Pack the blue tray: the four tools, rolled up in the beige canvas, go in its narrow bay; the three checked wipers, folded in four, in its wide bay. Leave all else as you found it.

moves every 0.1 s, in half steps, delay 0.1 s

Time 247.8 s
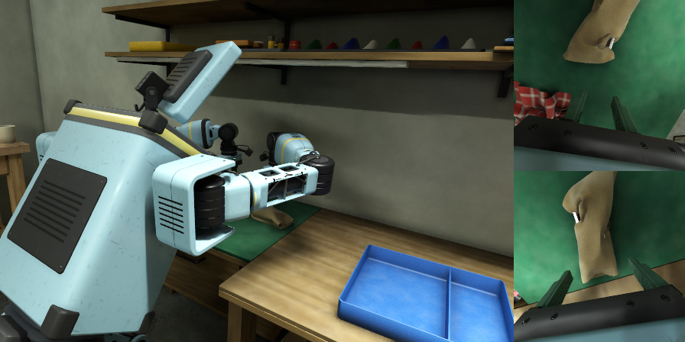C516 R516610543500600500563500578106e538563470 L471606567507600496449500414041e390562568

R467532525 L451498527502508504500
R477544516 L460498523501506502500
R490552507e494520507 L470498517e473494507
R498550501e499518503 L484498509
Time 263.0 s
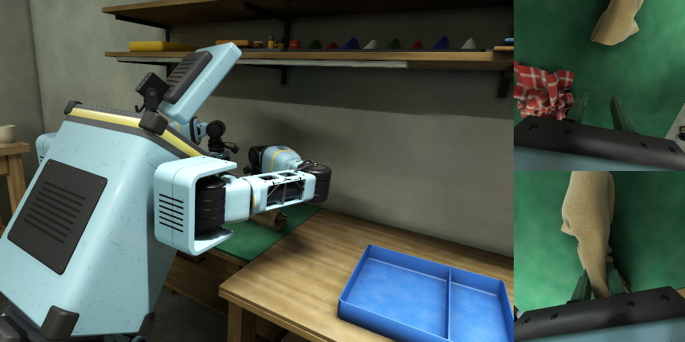C516 R502621538500600501563499578025e539568470 L460605574505600497444500417041e381562570

hold
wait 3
R500498500
hold
hold
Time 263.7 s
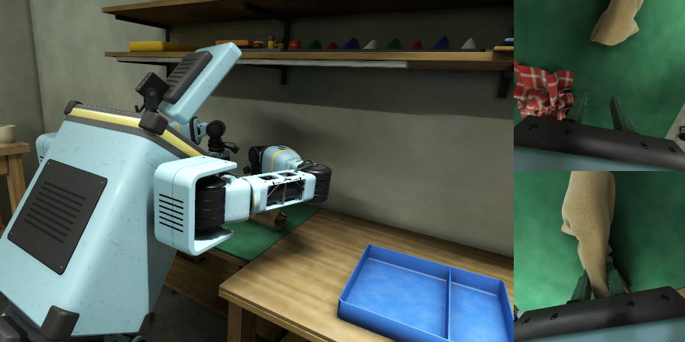C516 R502621538500600501563499578025e539568470 L460605574505600497444500417041e381562570

hold
R500498500
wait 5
R500500500500500500515
R500500500500500500508
hold
hold
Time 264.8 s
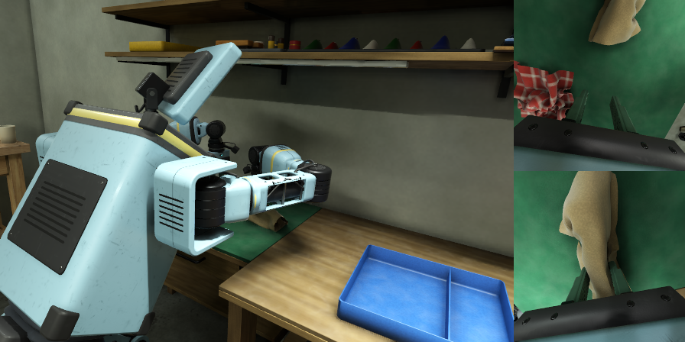C516 R502621538500600501563499578034e539568470 L460605574505600497444500417041e381562570

R500502500500500500509
hold
hold
hold
